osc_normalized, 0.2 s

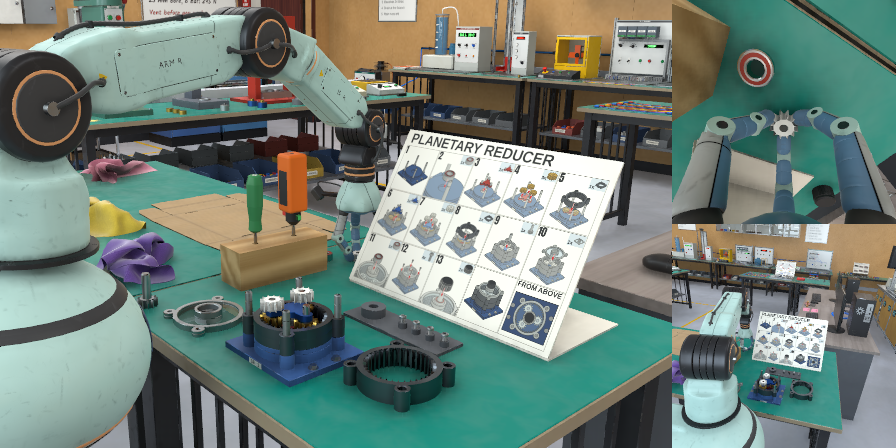R 654 152 14, 0 0 -100, 100 -7 0, 25, tips 0 -21 146, 18 10 145, -18 10 145. Base. Camera -257 -825 452, 63 73 -27, 75 -66 0

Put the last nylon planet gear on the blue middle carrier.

[0.000, 0.000, 0.000, 0.000, 0.000, 0.000, 0.85, 0.000, 0.000, 0.000, -0.002, -0.002, 0.011, -0.001, 0.001, 0.006, 0.000, 0.000, 0.000]
